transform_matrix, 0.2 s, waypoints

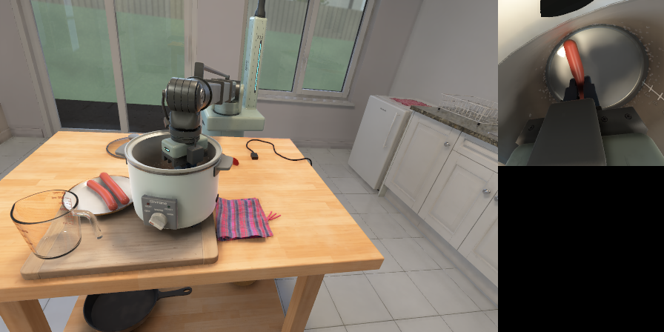R 986 -298 980, 0 0 -100, 54 -84 0, 14. Camera 1543 -333 1343, -83 29 -48, 27 96 11
matrix: 0.841 0.542 0.000 0.986 0.542 -0.841 0.002 -0.298 0.001 -0.001 -1.000 0.980; gripper: 0.014

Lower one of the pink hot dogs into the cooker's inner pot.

matrix: 0.841 0.542 0.001 0.986 0.542 -0.841 0.002 -0.298 0.001 -0.001 -1.000 0.981; gripper: 0.025
